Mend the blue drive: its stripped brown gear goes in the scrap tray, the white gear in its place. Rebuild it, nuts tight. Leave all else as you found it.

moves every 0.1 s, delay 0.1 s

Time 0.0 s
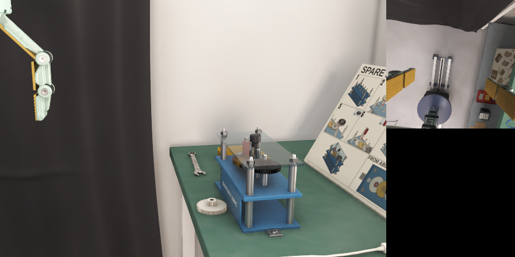C514 R419537405500600500598500519176e421371319

hold
B503500500
B512500500
B525500500
B537500501
B547499501
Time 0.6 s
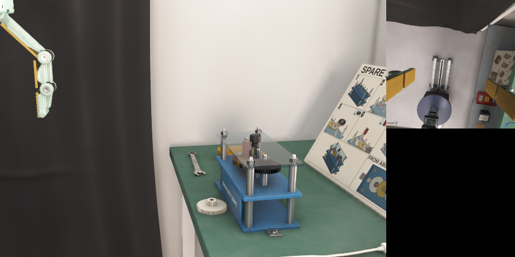C514 R417537414500600501598500519176e419371327

B555499501
B561500501
B564500501
B563499501
B561499501
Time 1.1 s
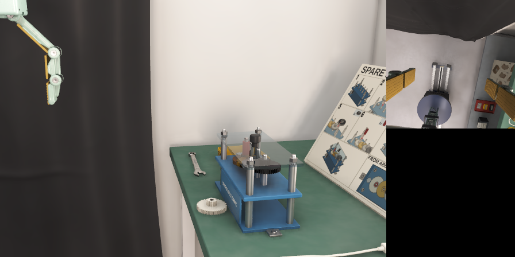C514 R411537444500600500598500519176e413371358

B555499501
B547499501
B537499500
B526500500
B514500500
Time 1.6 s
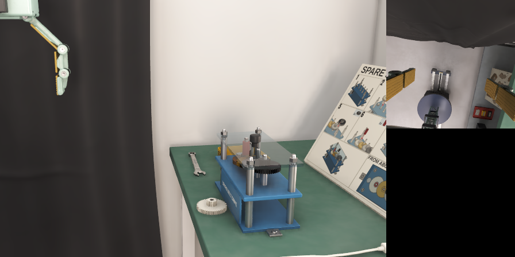C514 R406537467500600499598500519176e409372380

hold
hold
hold
hold
hold
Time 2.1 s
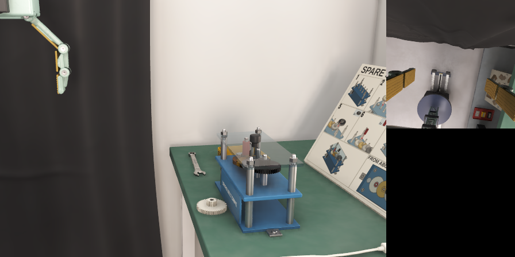C514 R406537467500600500598500519176e409371381

hold
R507500500500509500460
R517500500500518500460
R532500501500528500460
R545500501500534500460
